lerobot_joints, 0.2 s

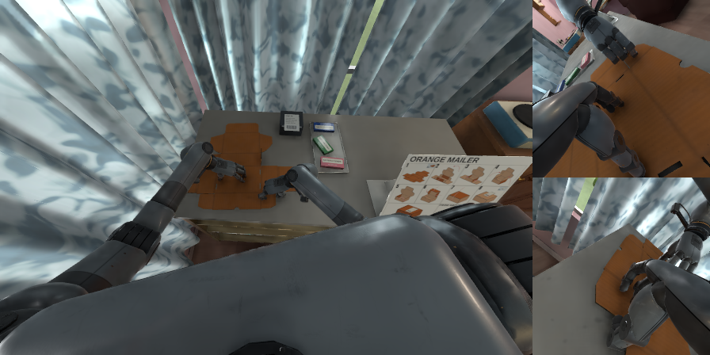R joints -6 23 -25 100 56 -60 -64, 395 -110 781, 2 10 -99, 22 97 10, 25, tips 17 18 107, 27 75 109, 6 44 76, -13 40 67. L joints 28 15 -33 65 66 -69 -85, 523 47 796, 8 -5 -100, 23 97 -3, 94, tips 17 10 123, 28 -100 126, 6 -101 124, -18 -102 121. Torso joints 793. Base. Head -14 62. Camera 107 -16 1529, 46 -11 -88, -24 -97 0
{"right_j1.pos": -6.2, "right_j2.pos": 23.1, "right_j3.pos": -25.4, "right_j4.pos": 99.6, "right_j5.pos": 56.3, "right_j6.pos": -60.5, "right_j7.pos": -64.1, "right_grip.pos": 26, "right_thumb_x.pos": 17.2, "right_thumb_y.pos": 18.1, "right_thumb_z.pos": 107.0, "right_index_x.pos": 26.5, "right_index_y.pos": 74.6, "right_index_z.pos": 109.1, "right_middle_x.pos": 5.6, "right_middle_y.pos": 43.8, "right_middle_z.pos": 75.5, "right_ring_x.pos": -13.1, "right_ring_y.pos": 40.3, "right_ring_z.pos": 67.3, "left_j1.pos": 28.1, "left_j2.pos": 14.7, "left_j3.pos": -33.3, "left_j4.pos": 65.4, "left_j5.pos": 66.5, "left_j6.pos": -69.3, "left_j7.pos": -84.9, "left_grip.pos": 98, "left_thumb_x.pos": 16.8, "left_thumb_y.pos": 10.1, "left_thumb_z.pos": 122.7, "left_index_x.pos": 28.4, "left_index_y.pos": -99.6, "left_index_z.pos": 125.6, "left_middle_x.pos": 5.6, "left_middle_y.pos": -101.2, "left_middle_z.pos": 124.2, "left_ring_x.pos": -17.5, "left_ring_y.pos": -102.0, "left_ring_z.pos": 121.0, "t1.pos": 793.2, "forward.pos": 0.0, "left.pos": 0.0, "turn_left.pos": 0.0, "pan.pos": -14.1, "tilt.pos": 61.9}

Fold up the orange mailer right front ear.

{"right_j1.pos": -5.3, "right_j2.pos": 22.6, "right_j3.pos": -25.8, "right_j4.pos": 98.7, "right_j5.pos": 56.1, "right_j6.pos": -60.5, "right_j7.pos": -63.6, "right_grip.pos": 27, "right_thumb_x.pos": 17.3, "right_thumb_y.pos": 17.1, "right_thumb_z.pos": 108.0, "right_index_x.pos": 26.7, "right_index_y.pos": 74.7, "right_index_z.pos": 109.1, "right_middle_x.pos": 5.6, "right_middle_y.pos": 44.6, "right_middle_z.pos": 75.0, "right_ring_x.pos": -13.1, "right_ring_y.pos": 40.2, "right_ring_z.pos": 67.3, "left_j1.pos": 29.2, "left_j2.pos": 13.6, "left_j3.pos": -33.5, "left_j4.pos": 61.0, "left_j5.pos": 67.3, "left_j6.pos": -68.4, "left_j7.pos": -87.3, "left_grip.pos": 82, "left_thumb_x.pos": 16.8, "left_thumb_y.pos": 3.2, "left_thumb_z.pos": 124.7, "left_index_x.pos": 28.2, "left_index_y.pos": -98.9, "left_index_z.pos": 125.9, "left_middle_x.pos": 5.6, "left_middle_y.pos": -99.7, "left_middle_z.pos": 125.0, "left_ring_x.pos": -18.0, "left_ring_y.pos": -102.0, "left_ring_z.pos": 121.0, "t1.pos": 792.1, "forward.pos": 0.0, "left.pos": 0.0, "turn_left.pos": 0.0, "pan.pos": -14.1, "tilt.pos": 61.9}
